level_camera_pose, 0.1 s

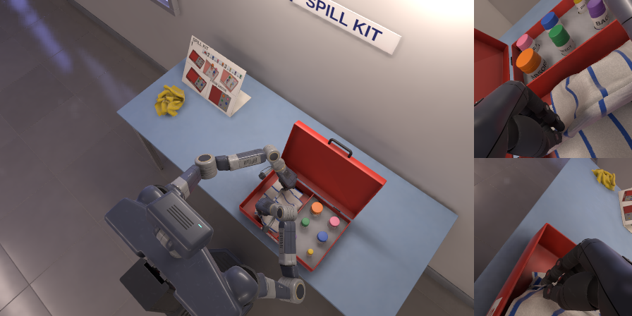R 62 1499 467, 0 100 -1, -72 1 69, 0, tips 13 42 125, 23 53 126, 1 51 126, -13 47 122, -28 49 109. L 180 1499 598, 0 100 0, -77 0 64, 0, tips 11 -40 124, 21 -50 126, 1 -50 125, -13 -47 122, -27 -49 109. Base. Camera 2393, -4 89 46, 100 4 0
R516875367500600499428501569000t500500500i500500500m500500500r500500500l500500500 L545875400500600500423500564000t500500500i500500500m500500500r500500500l500500500 B500500500

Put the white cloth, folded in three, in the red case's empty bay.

R511880371500600500428500569000t506538480i496479489m504487493 L540880403500600500423500564000t508463480i497522489m503511494r500499500
